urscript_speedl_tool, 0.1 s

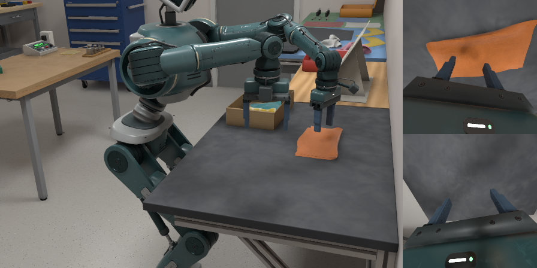R 156 426 1114, 0 100 0, 97 0 -22, 90. L 375 527 1355, 0 100 0, -70 0 -72, 63. Base. Camera 1358, -1 37 93, 100 4 0

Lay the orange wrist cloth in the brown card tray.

speedl(in_tool([0.000, 0.000, 0.000, 0.00, 0.00, 0.00]), a=5) # right
rq_move(46) # right
speedl(in_tool([-0.004, 0.048, 0.025, 0.01, 0.02, -0.57]), a=5) # left
rq_move(101) # left
set_base([0.000, 0.000, 0.00])
